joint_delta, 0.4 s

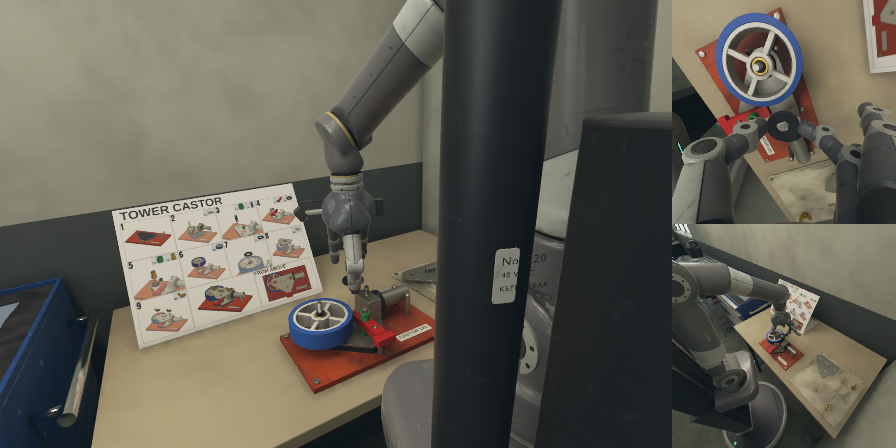R joints -12 -3 18 126 -18 66 14, 381 185 124, 0 -1 -100, 100 -3 0, 37, tips 0 -33 175, 30 99 175, 0 28 177, -30 103 173. Torso joints 678. Base. Camera -244 256 435, 95 -7 -31, -9 -99 -6

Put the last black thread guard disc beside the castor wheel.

R445517552480502506429485t500511497i500500500m500485495r500505497 B500500500
